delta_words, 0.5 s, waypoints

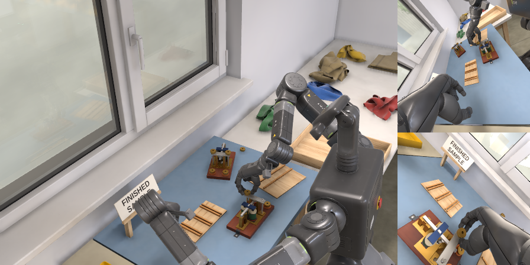R 143 1069 1236, 0 100 0, -93 0 37, 16, tips 9 32 123, 24 63 125, 6 63 124, -9 41 57, -21 41 52. L -115 975 954, 0 100 1, -25 1 -97, 17, tips 15 -24 124, 15 -69 126, 7 -43 74, -10 -40 66, -21 -40 59. Base. Camera 1167, -2 54 84, 100 4 0

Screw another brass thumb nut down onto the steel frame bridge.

R up 2 near 1 cw 63 close 16t506508498i499496499m500497499r499502498l500501499 L right 1 open 1t500500500i500500500m500500499r500500500l500500500 B500500500
